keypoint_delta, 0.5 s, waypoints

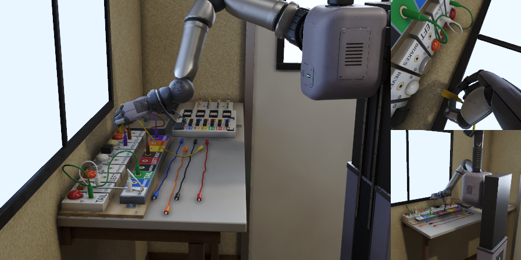R -212 407 1451, -63 56 54, -69 -8 -72, 2, tips 14 28 90, 15 47 91, 5 37 53, -8 36 47. Base. Camera 543, 0 28 96, 100 0 0

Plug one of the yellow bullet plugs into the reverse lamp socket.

R484580522484479501492481507t500505498i500495497m500500500r500499501 B500501500
